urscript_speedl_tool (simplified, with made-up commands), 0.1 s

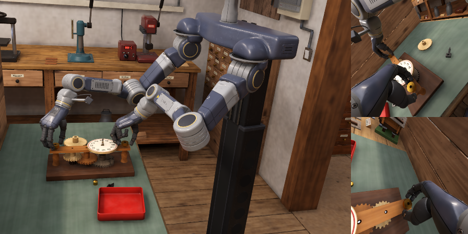R -387 656 1255, 0 100 1, -49 1 -87, 32, tips 15 23 124, 24 71 126, 6 69 125, -10 41 57, -22 42 52. L -137 657 1318, 0 100 -1, 100 0 -3, 33, tips 14 -23 124, 24 -71 125, 6 -71 125, -10 -41 60, -21 -39 54. Base. Camera 777, 3 38 93, 100 -9 0

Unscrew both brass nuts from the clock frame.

right: speedl(in_tool([0.000, 0.000, 0.000, -0.04, -0.02, 1.60]), a=5)
right: rq_move(169)
right: set_thumb([0.000, 0.000, 0.000])
right: set_index([-0.010, 0.005, 0.000])
right: set_middle([0.000, 0.000, 0.000])
right: set_ring([0.000, 0.000, 0.000])
right: set_little([0.000, 0.000, 0.000])
left: speedl(in_tool([0.002, 0.006, 0.000, -0.02, 0.02, 1.60]), a=5)
left: rq_move(166)
left: set_thumb([0.000, 0.000, 0.000])
left: set_index([0.000, 0.000, 0.000])
left: set_middle([0.000, 0.000, 0.000])
left: set_ring([0.000, 0.000, 0.000])
left: set_little([0.000, 0.000, 0.000])
set_base([0.000, 0.000, 0.00])
